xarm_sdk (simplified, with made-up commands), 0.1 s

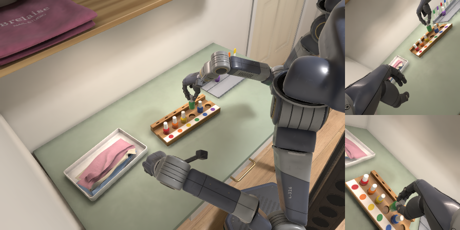R 508 -43 142, 4 1 -100, 100 -6 4, 7, tips 16 34 124, 25 54 126, 7 58 125, -10 43 56, -22 42 51. L 393 349 157, 8 -4 -100, -86 50 -9, 21, tips 15 -28 124, 23 -65 125, 6 -65 125, -10 -40 66, -21 -39 59. Base. Camera 64 702 895, 43 -57 -70, -84 -53 -8
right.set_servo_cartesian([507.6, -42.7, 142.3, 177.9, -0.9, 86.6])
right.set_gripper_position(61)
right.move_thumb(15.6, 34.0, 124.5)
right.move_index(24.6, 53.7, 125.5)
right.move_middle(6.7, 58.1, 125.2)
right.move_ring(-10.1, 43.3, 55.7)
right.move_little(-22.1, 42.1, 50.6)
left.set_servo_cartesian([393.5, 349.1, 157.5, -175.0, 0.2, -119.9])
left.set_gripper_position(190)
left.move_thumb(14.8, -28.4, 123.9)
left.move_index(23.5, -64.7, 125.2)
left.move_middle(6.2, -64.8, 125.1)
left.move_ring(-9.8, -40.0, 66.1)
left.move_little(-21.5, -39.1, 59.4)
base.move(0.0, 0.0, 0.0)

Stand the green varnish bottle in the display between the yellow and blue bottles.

right.set_servo_cartesian([507.8, -39.7, 112.7, 177.8, -1.1, 86.7])
right.set_gripper_position(0)
right.move_thumb(17.7, 51.6, 118.5)
right.move_index(22.0, 45.1, 122.1)
right.move_middle(6.0, 49.5, 121.2)
right.move_ring(-10.3, 43.5, 55.6)
right.move_little(-21.7, 42.1, 50.6)
left.set_servo_cartesian([393.5, 348.7, 157.6, -175.0, 0.2, -119.9])
left.set_gripper_position(191)
left.move_thumb(14.6, -28.4, 124.3)
left.move_index(23.6, -65.5, 125.1)
left.move_middle(6.2, -65.4, 125.0)
left.move_ring(-9.8, -39.9, 66.2)
left.move_little(-20.9, -39.4, 58.7)
